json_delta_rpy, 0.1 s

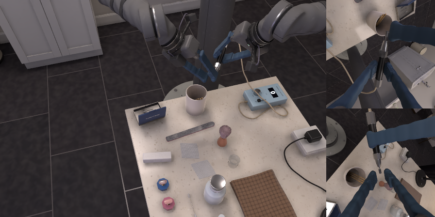R 534 101 951, -21 60 -77, 15 80 58, 20. L 445 118 961, -22 -54 -81, 14 -84 53, 18. Camera 1153 206 1611, -55 -23 -80, -36 93 -2

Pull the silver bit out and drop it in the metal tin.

{"right": {"position": {"x": -1.2, "y": 2.2, "z": -2.6}, "grip": 0.00}, "left": {"grip": 0.00}}
